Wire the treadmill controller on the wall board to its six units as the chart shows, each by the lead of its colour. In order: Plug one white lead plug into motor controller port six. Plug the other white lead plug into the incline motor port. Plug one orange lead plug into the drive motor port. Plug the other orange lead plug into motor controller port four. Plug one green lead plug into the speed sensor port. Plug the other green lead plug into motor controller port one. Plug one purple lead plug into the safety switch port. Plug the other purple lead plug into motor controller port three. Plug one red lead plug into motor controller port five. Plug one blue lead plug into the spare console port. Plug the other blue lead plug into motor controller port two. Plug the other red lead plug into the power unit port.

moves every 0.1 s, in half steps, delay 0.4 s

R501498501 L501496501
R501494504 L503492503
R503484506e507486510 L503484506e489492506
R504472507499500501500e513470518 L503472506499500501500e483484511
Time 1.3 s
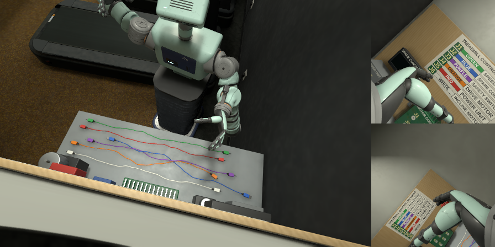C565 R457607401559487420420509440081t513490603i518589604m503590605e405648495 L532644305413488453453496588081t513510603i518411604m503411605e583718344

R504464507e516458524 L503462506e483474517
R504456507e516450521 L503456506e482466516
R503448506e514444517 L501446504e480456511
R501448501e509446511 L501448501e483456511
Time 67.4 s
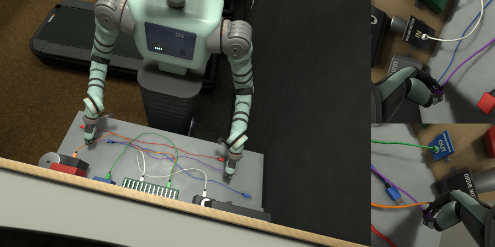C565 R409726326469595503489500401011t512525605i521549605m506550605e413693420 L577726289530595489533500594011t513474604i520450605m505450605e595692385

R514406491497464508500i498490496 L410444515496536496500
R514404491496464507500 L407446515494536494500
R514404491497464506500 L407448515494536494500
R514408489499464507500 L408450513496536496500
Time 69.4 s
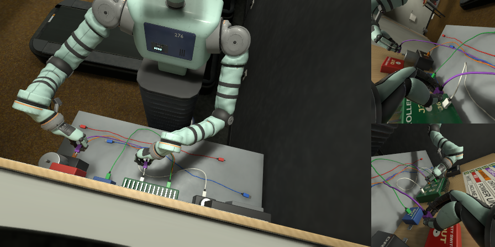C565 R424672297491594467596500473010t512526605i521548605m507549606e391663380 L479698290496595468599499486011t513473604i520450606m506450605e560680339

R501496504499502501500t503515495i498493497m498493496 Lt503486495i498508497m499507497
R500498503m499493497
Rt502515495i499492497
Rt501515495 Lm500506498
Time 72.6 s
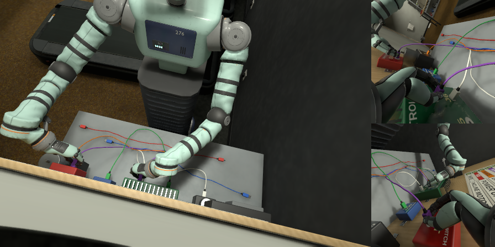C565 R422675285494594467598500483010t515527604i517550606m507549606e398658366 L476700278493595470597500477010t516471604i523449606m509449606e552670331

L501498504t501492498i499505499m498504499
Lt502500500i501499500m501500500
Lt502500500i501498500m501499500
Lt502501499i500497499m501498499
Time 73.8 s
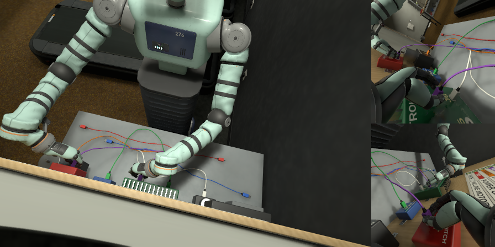C565 R422675284494594467599500483009t517527604i517549606m507549606e398658366 L477700278493595470597500477024t516478604i522441605m509442605e553670331

hold
hold
L500506500500498497500
L499508504499496493500t499496500i499502500m500502500
L499506501t499494500i499504500m500504500
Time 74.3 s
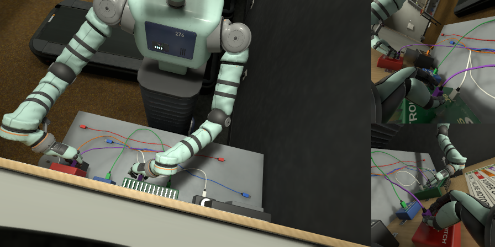C565 R422675284494594467599500483009t517527604i517549606m507549606e398658366 L477700278493595470597500477025t513480605i521442605m506442605e553670331

L499502499i500504500m500504500
Lt500494500i500504500m500504500
Lt500495500i500504500m500504500
Lt500495499i500504500m500504500
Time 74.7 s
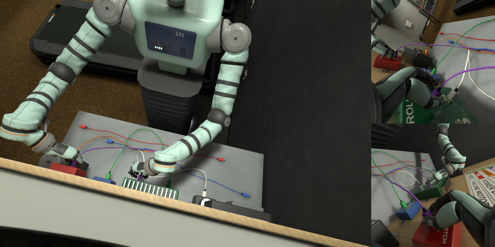C565 R422675284494594467599500483009t517527604i517549606m507549606e398658366 L476701279497595469598497479023t513478605i520443605m506443605e553671332

Lt500500499i500504500m500499500
Li500505500m500499500
Lt500497499i499500500m500502499
Lt501489497i499503498m500506498
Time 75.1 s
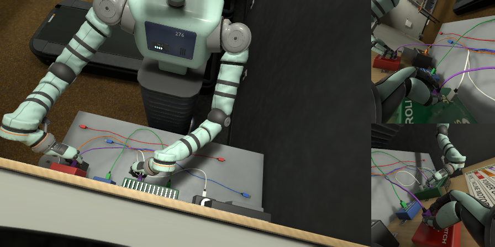C565 R422675284494594467599500483009t517527604i517549606m507549606e398658366 L476701279497595469598497479013t513473605i520448605m506447605e553671332

Lt502483495i499506497m499509497
hold
Li499506498
Lt501485495m500509496
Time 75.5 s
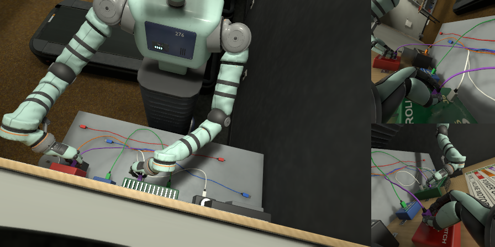C565 R422675284494594467599500483009t517527604i517549606m507549606e398658366 L476701279497595469598497479013t513474604i520450606m506446605e553671332

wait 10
L497502492
L496504490
Lt501483493i499506498m499510496
Lt501481493i499507498
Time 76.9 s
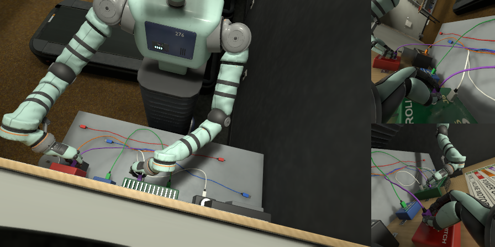C565 R422675284494594467599500483009t517527604i517549606m507549606e398658366 L476701279497595469598497479009t513471604i520451604m506447605e553671332

Lt501479491i498508497m499511495
hold
R497504489497502500500 L500502489t502473487i498511496m499514493
R497504492490506501500 L500504483501502499500t502470484i498513495m498516492
R497504492489508503500 L501504479501504499500t502470484e500482486
R496504484 L503504475e504480484
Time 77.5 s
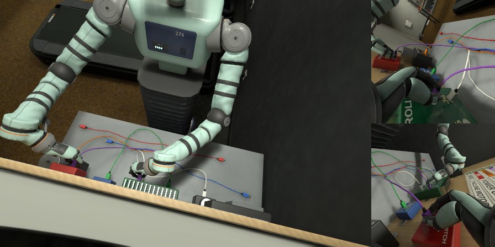C565 R422675284494594467599500483009t516527604i517549606m507549606e398658366 L476701279497595469598497479009t514471604i520451605m506448605e553671332

R494504480 L501504473t502470484i496514494m501516493e503484489
R494504480500502500500 L503506475
hold
hold
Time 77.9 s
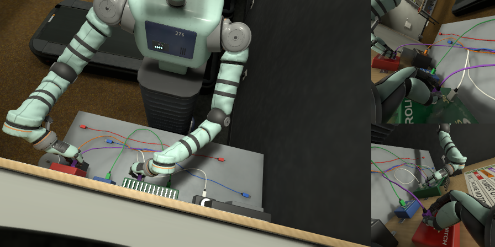C565 R422675285492592462598500480009t515527604i517549606m507549606e398660368 L476701279496595470597496477007t515469604i521450605m503448605e553669330

R499502490 L499504484
R503500500t501525490i500485494m497487494 L499502493t500478489i496512495m499513494
R503498500t501509497i500495498m499495498 L499502493t500492497i499504499m500505498
Rt501500500i500501500m501501500 Lt500501500i500499500m500499500
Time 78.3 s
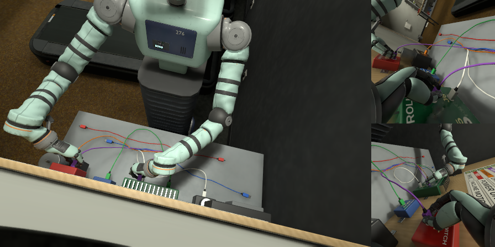C565 R422675285492592462598500480009t516527604i517549606m507549606e398660368 L476701278496595470597496476008t516468604i522449605m506447606e553667329

Rt501499500i499502500m501502500 Li500498500m500498500
Rt500499500i499502500m501502500 Lt499501500i500497500m500498500
Rt500499500i499502500m501502500 L500502494t499501500i500497500m500498500
Rt500496500i500505500m501506500 Lt499507500i499494501m500495500
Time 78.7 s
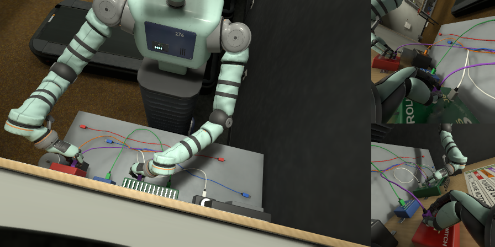C565 R422675285492592462598500479010t515526605i518549606m505549606e397661369 L476701278496595470597496476008t516469604i522450605m506447605e554668329

Rt498494499i501507500m500507499 Lt497509500i499493500
Rt498495499i502506499 Lt496509500i497495500m500498500
Rt498499500i502503500 Lt497504500i498498500
Ri502501500m499501500 Li499501500
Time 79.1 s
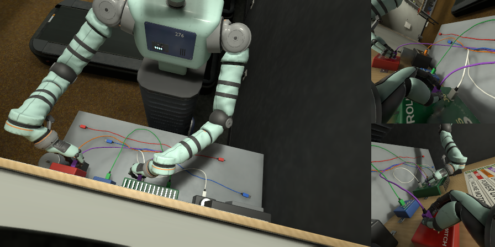C565 R422675285492592462598500479015t515524605i517552606m507552606e397661369 L476701278496595470597496476013t516472604i523447605m506444606e554668329

hold
Rt499501500 Li500501500
hold
R501496501 L501494501
